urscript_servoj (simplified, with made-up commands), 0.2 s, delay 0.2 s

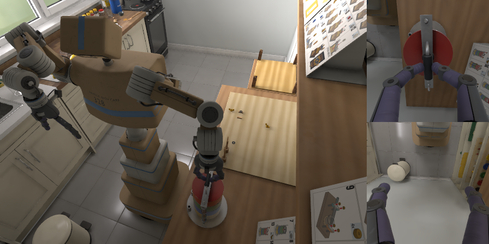R joints 153 -14 -124 71 -64 73 83, 344 -29 392, 0 0 -100, 0 100 0, 126, tips 0 -74 146, 0 74 147. L joints 133 2 103 100 67 40 79, 307 526 268, 0 0 -100, -8 100 0, 10, tips 0 14 145, 0 -13 146. Torso joints 574. Base. Camera 646 602 957, -62 -27 -74, -33 94 -7
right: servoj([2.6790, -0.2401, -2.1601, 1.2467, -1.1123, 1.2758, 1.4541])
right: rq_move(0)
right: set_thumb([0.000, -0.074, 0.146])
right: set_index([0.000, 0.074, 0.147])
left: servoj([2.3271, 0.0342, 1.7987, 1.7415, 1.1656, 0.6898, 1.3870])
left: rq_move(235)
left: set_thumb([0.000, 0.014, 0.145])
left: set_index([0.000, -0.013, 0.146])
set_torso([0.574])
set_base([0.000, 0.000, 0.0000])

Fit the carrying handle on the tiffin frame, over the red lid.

right: servoj([2.6795, -0.2365, -2.1577, 1.2506, -1.1135, 1.2734, 1.4542])
left: servoj([2.3282, 0.0309, 1.7981, 1.7444, 1.1666, 0.6899, 1.3872])
left: rq_move(232)
left: set_thumb([0.000, 0.016, 0.146])
left: set_index([0.000, -0.015, 0.146])
set_base([0.000, 0.000, -0.0001])
